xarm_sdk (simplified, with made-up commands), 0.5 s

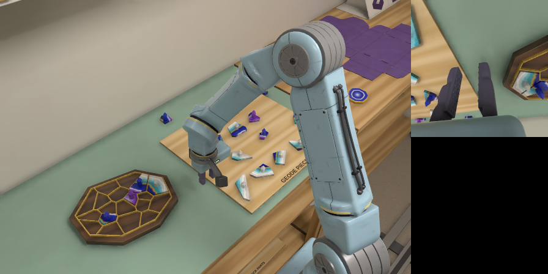R 468 6 93, 1 0 -100, 6 100 0, 24. Base. Camera -28 478 884, 53 -51 -68, -70 -72 0
arm.set_servo_cartesian([468.1, 6.3, 92.6, 179.9, 0.5, 176.4])
arm.set_gripper_position(284)
base.move(0.0, 0.0, 0.0)

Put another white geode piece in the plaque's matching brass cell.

arm.set_servo_cartesian([425.2, -86.6, 69.4, 180.0, 0.1, 146.2])
